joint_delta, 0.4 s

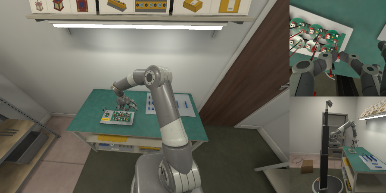R joints -5 48 33 91 -54 64 120, 596 250 149, 1 -11 -99, 10 -99 11, 0, tips 0 -12 175, 30 95 176, 0 11 177, -30 95 176. Torso joints 825. Base. Head -7 46. Camera 19 147 896, 69 -9 -72, -12 -99 0

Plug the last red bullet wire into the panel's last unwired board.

R501495501499503507494508t500496500i500501500m500505500r500500500 B500500500
